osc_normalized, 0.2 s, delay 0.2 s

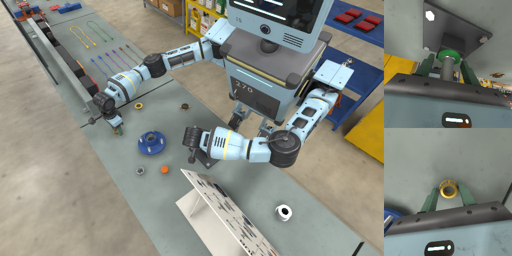R 620 -453 12, 1 0 -100, 0 -100 0, 49. L 408 -23 65, -53 1 -85, -1 -100 0, 64. Base. Camera 851 260 882, -46 -39 -80, -66 75 0

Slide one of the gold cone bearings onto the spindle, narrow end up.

[0.000, 0.002, 0.001, 0.004, 0.011, -0.198, 0.10, 0.000, 0.000, 0.000, 0.000, 0.000, 0.000, -0.16, 0.000, 0.000, 0.000]
